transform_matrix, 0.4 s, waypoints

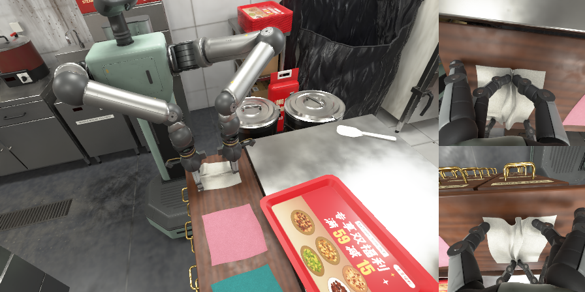R 443 173 3, 0 10 -99, -100 -3 0, 76, tips 0 -50 145, 23 101 130, 0 44 147, -23 101 130. L 436 318 3, 1 0 -100, 100 3 1, 0, tips 0 9 145, 23 -87 141, 0 -8 147, -23 -87 141. Camera 1073 215 729, -74 7 -67, 19 98 -11
right matrix: 0.027 -1.000 -0.002 0.443 -0.994 -0.027 0.104 0.173 -0.104 -0.001 -0.995 0.003; gripper: 0.076; thumb: 0.000 -0.050 0.145; index: 0.023 0.101 0.130; middle: 0.000 0.044 0.147; ring: -0.023 0.101 0.130
left matrix: -0.026 1.000 0.007 0.436 1.000 0.026 0.000 0.318 0.000 0.007 -1.000 0.003; gripper: 0.000; thumb: 0.000 0.009 0.145; index: 0.023 -0.087 0.141; middle: 0.000 -0.008 0.147; ring: -0.023 -0.087 0.141

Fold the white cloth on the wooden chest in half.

right matrix: 0.028 -1.000 -0.004 0.444 -0.994 -0.028 0.102 0.174 -0.102 0.001 -0.995 0.000; gripper: 0.047; thumb: 0.000 -0.039 0.145; index: 0.023 0.099 0.132; middle: 0.000 0.018 0.143; ring: -0.023 0.099 0.132
left matrix: -0.026 1.000 0.001 0.435 1.000 0.026 0.000 0.318 0.000 0.001 -1.000 0.000; thumb: 0.000 0.001 0.141; index: 0.023 -0.089 0.140; middle: 0.000 0.006 0.141; ring: -0.023 -0.089 0.140
